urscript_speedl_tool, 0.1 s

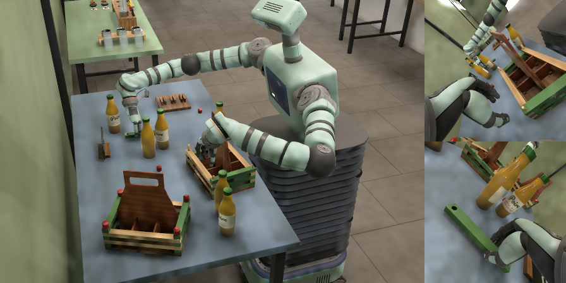R -310 1000 1612, 0 100 0, 28 0 -96, 15, tips 14 24 104, 18 51 106, 3 51 105. L -23 856 1214, 0 100 0, 53 0 -84, 34, tips 13 -16 105, 18 -62 106, 4 -63 106. Base. Camera 1019, 0 54 84, 100 1 0

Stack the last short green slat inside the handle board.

speedl(in_tool([0.015, 0.002, -0.165, -0.01, 0.00, -0.08]), a=5) # right
rq_move(254) # right
set_thumb([0.000, 0.000, 0.000]) # right
set_index([0.000, 0.000, 0.000]) # right
set_middle([0.000, 0.000, 0.000]) # right
speedl(in_tool([0.000, 0.000, 0.000, 0.00, 0.00, 0.00]), a=5) # left
rq_move(146) # left
set_thumb([0.000, 0.000, 0.000]) # left
set_index([0.000, 0.000, 0.000]) # left
set_middle([0.000, 0.000, 0.000]) # left
set_base([0.000, 0.000, 0.00])
